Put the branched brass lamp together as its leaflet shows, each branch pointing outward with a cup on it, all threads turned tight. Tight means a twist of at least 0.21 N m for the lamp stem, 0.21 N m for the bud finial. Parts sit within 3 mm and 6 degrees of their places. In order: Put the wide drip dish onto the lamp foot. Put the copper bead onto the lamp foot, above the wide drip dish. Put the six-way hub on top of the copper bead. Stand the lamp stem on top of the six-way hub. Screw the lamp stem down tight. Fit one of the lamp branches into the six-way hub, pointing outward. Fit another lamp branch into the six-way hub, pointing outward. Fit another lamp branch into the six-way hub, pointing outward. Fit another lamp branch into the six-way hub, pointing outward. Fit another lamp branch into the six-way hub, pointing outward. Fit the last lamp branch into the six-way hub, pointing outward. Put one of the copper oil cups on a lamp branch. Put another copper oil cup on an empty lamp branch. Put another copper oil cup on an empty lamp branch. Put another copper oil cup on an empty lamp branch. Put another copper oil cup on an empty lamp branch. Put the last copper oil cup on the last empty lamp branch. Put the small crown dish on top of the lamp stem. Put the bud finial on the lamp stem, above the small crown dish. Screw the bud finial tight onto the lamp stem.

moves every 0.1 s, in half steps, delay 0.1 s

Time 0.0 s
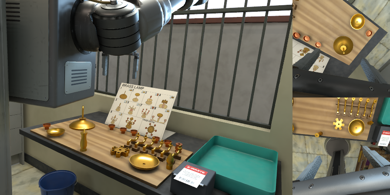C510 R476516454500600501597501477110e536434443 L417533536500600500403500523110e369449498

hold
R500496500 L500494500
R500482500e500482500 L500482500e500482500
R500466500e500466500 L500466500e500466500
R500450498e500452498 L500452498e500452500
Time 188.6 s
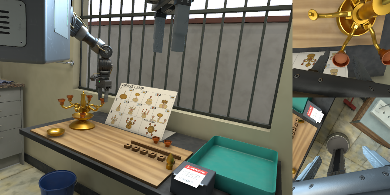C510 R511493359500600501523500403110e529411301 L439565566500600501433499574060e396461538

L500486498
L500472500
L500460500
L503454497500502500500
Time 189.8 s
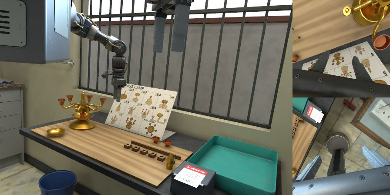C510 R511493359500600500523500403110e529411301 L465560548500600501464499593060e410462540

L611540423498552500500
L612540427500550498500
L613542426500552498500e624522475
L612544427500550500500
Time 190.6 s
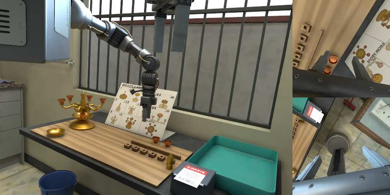C510 R511493359500600501523500403110e529411301 L509578519500600500533500594060e458471530

L561542462500534500500
L544540470500526500500
L527534483
L512528491500506498500
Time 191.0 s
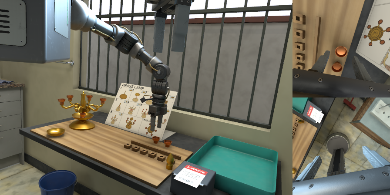C510 R511493359500600501523500403110e529411301 L521586511500600500554500584060e473478520

hold
L500504500
hold
hold
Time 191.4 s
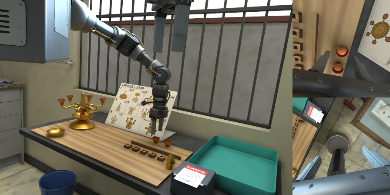C510 R511493359500600501523500403110e529411301 L522589511500600500555500584060e474480518

hold
L500524502e510510489
L499546504502500500500
L499552502
L500542500
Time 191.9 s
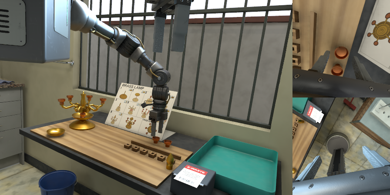C510 R511493359500600501523500403110e529411301 L522593511500600500555500584060e476483516

L500530500
L498518500
L498508500
L500502500
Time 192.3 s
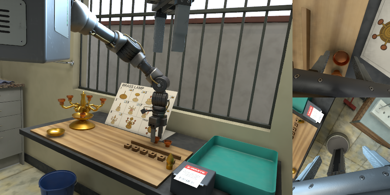C510 R511493359500600501523500403110e529411301 L522600511500600500555500584060e477488513

hold
hold
hold
L500500500500500502460
L500500500500500500460
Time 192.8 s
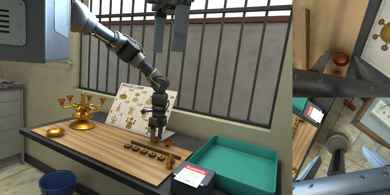C510 R511493359500600501523500403110e529411301 L522601511500600500555499584060e477488513

L500500500500500500460
L498498500500500500460
L500498500500500500461
hold
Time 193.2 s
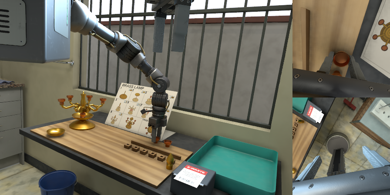C510 R511493359500600501523500403110e529411301 L522600511500600500555500584039e477488512

L500492500
L500476500
L488460501500498500500
L466454502500496500500
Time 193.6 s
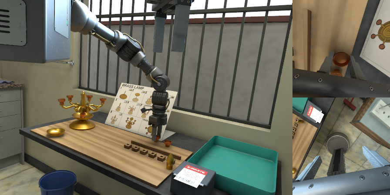C510 R511493359500600501523500403110e529411301 L522598512500600501555499584039e476487513

L431450505500490500500
L397448509498482500500e411454572
L373446513498476500500e389452575
L361446512498472500500e377456568
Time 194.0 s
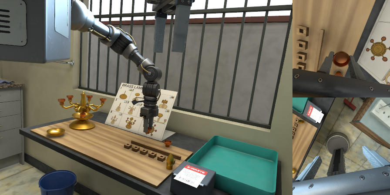C510 R511493359500600501523501403110e529411301 L507588513501600501547499588039e465479525

L356446511500470502500e368460558
L356446511500470502500e363460547
L357448513498470500500
L359448513498470500500
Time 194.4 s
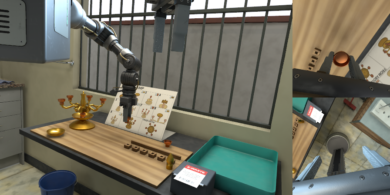C510 R511493359500600501523500403110e529411301 L478577516501600501528499596039e439470537

L359446513498470500500
L355446514500468502500
L359448513500470502500
L361448512500470500500
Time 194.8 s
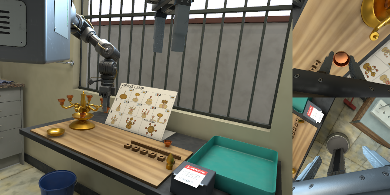C510 R511493359500600501523500403110e529411301 L450566519501600501507499600039e407463539

L365450511498470500500e333470449
L379456510500472500500e351478439
L397468507500476502500
L413478507500482502500
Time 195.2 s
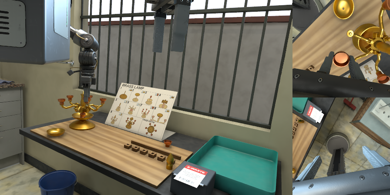C510 R511493359500600501523501403110e529411301 L424556521501600501487499599039e375457530

L437494505500488500500
L462508505500494500500
L482514502
hold
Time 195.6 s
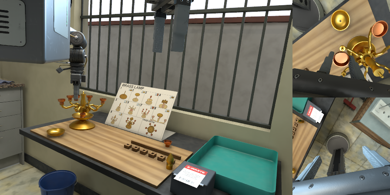C510 R511493359500600501523501403110e529411301 L413556522500600501480499598039e361454521

hold
hold
hold
L500514502
L499530504
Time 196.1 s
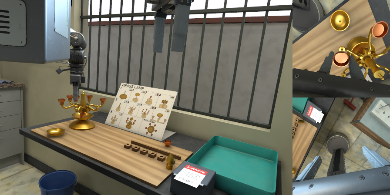C510 R511493359500600501523500403110e529411301 L412556522500600501480499598039e361454521

L499540504
Re500500500 L499538502e513518509
L500528500e508514506
Re500502498 L500518498500500500500e507510504
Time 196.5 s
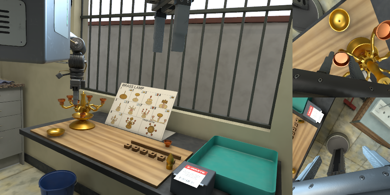C510 R511493359500600501523500403110e529411301 L412563523500600501480499598039e363457523

L500508498e503504503
hold
hold
hold
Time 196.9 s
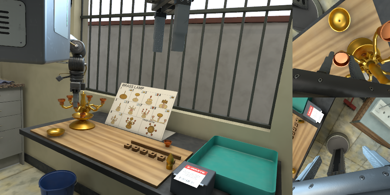C510 R511493359500600501523501403110e529411301 L412566523500600501480499598039e364458524

hold
L500500500500500500521
hold
hold
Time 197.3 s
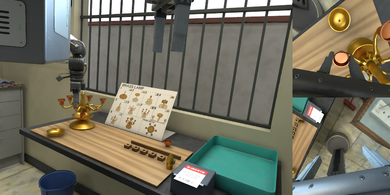C510 R511493359500600501523500403110e529411301 L412566523500600501480499598043e364458524

hold
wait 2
L500492500
L500480500
L500466498
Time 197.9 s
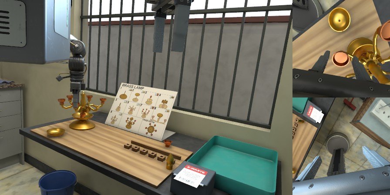C510 R511493359500600501523500403110e529411301 L412565523500600501480499598060e364458524

L500456498
L516460496
L540476494500498500500
L578496489500496500500
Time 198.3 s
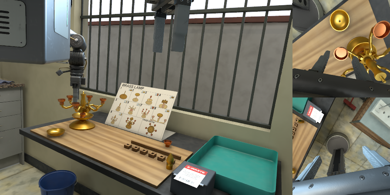C510 R511493359500600501523500403110e529411301 L413558523500600501480499598060e362455522

L610514485500494500500
L633526479498494500500
L643532477498492500500
L643534477500492500500
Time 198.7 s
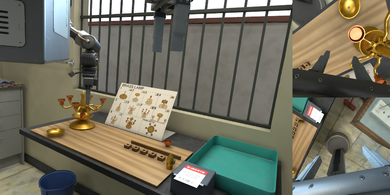C510 R510493359500600501523500403110e529411301 L432559520500600501476500597060e382458534

L644534474500492500500e672530529
L642532475500492500500e668522513
L645532476500490500500
L643532479502490500500
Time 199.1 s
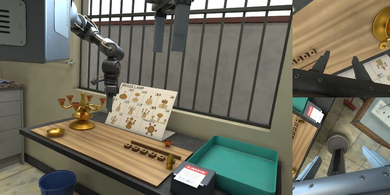C510 R511493359500600501523500403110e529411301 L461566514500600500471500596060e417464540

L642534475500492498500
L642534475500492498500
L641532477500492498500e630522453
L641530477502492500500
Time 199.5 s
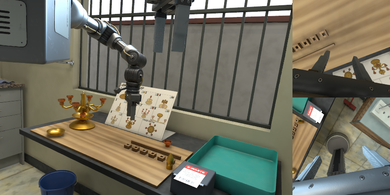C510 R511493359500600501523500403110e529411301 L490573510500600500465500593060e446470535

L639530478502490500500
L632534477500490500500
L621532480500492498500
L597532486501494498500
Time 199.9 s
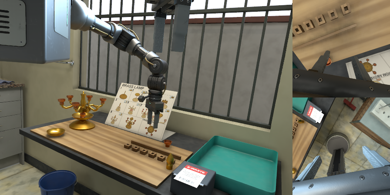C510 R511493359500600501523500403110e529411301 L518580505499600500458500591060e471476521

L576530489501496498500
L554530493
L530528497
L513520501
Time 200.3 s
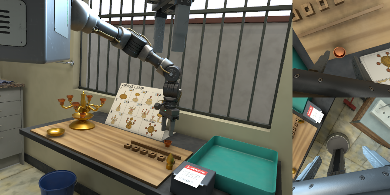C510 R511493359500600501523500403110e529411301 L535586502500600500455500590060e485482508

L502510501
hold
hold
L498500500500498500500
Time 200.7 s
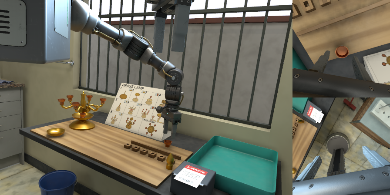C510 R511493359500600501523500403110e529411301 L536589502500600500456500590060e486484505

L500500500
hold
L500502500
L499522502
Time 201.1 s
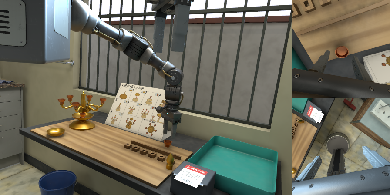C510 R511493359500600501523500403110e529411301 L536589502500600500455500589060e486484505

L499544504e509524477
L499550502
L500542502502502500500
L500530500
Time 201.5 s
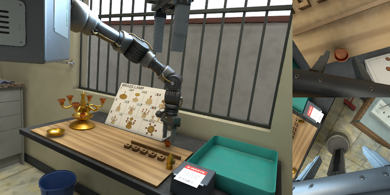C510 R511493359500600501523500403110e529411301 L536596502500600500455500589060e487488501

L500520500
hold
hold
hold
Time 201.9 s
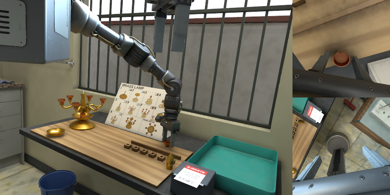C510 R511493359500600501523500403110e529411301 L536600502500600500455500590060e488492498

L500500500500500500460
L500500500500500500460
L498500500500500500460
L498500500500500500460
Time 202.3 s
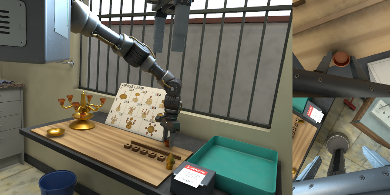C510 R511493359500600501523500403110e529411301 L536600502500600501456500590041e488492498

L500500500500500500490
L500500500500500500490
L500496500500500500490
L500482500
L498466500
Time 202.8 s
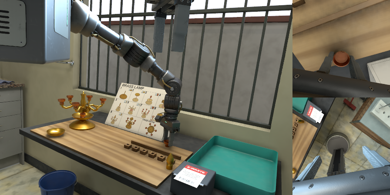C510 R511493359500600501523500403110e529411301 L536600502500600501456500590040e488492499

L479456505
L456454513
L422450528
L398448536e409450597
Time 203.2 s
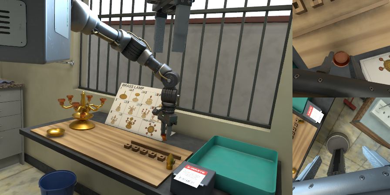C510 R511493359500600501523501403110e529411301 L531591504500600501455499590040e483486507

L378446541e392446597
L371446543e386450586
L369444543e379452576
L372446540e377458562
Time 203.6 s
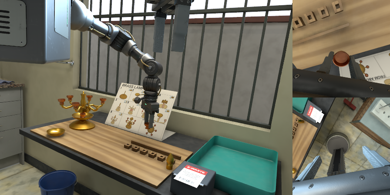C510 R511493359500600501523500403110e529411301 L507581513501600501456500590040e463475526

L372446540e372460551
L369446543e362458543
L369446545
L369446543
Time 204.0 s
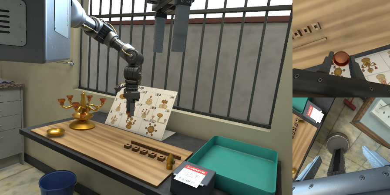C510 R511493359500600501523501403110e529411301 L481570521501600501456500590040e437467538

L374446542
L378448541
L387456536
L399462534
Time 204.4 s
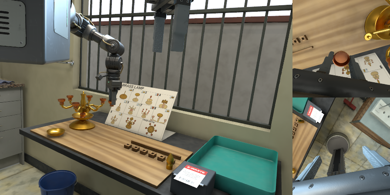C510 R511493359500600501523500403110e529411301 L456559530501600500456500590040e407462540

L416474527
L434486523
L458502515
L477512508
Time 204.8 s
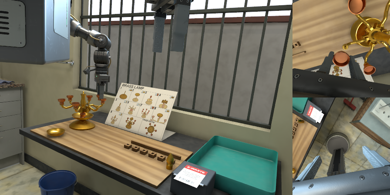C510 R510493359500600501523500403110e529411301 L440555535500600500456500590040e387460535

L491512504
hold
hold
hold
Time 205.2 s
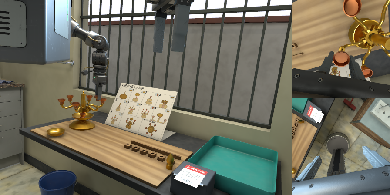C510 R511493359500600501523500403110e529411301 L438556536500600500455500590040e384460534

L500514500
L499530502
L499540502
L500538502
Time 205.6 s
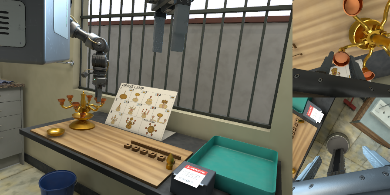C510 R511493359500600501523500403110e529411301 L438560536500600500456500590040e386460535

L500528500
L498518499
hold
L500502498
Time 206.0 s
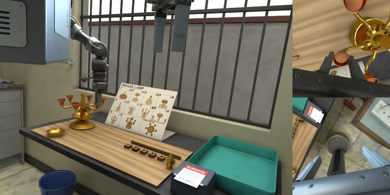C510 R511493359500600501523500403110e529411301 L438566537500600500455500590040e388460536

hold
hold
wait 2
L500500500502500500540
L500500500502500500540
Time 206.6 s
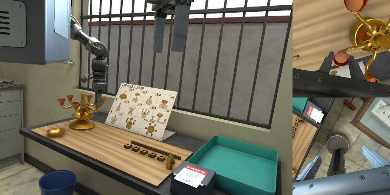C510 R511493359500600501523500403110e529411301 L438566537500600500455500590040e389460536

L500500500500500500540
L500500500500500500540
L500500500500500500540
L500500500500500500536
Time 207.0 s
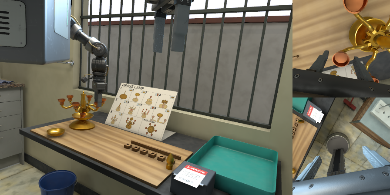C510 R511493359500600501523500403110e529411301 L438566537500600501455499590072e389460536

hold
hold
hold
hold
L500492498
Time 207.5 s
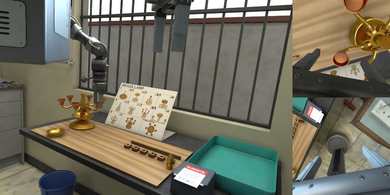C510 R511493359500600501523500403110e529411301 L438566537500600501455499590108e389460536

L500480498
L500466500
L500456500
L492454494500498500500
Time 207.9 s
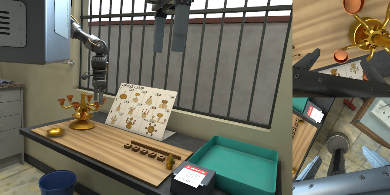C510 R511493359500600501523500403110e529411301 L438561537500600501456499590108e387460535

L476462485500494500500e463500483
L452472473500490500500e442502475
L425486457498484500500e423498464
L401500444498480500500e409492451
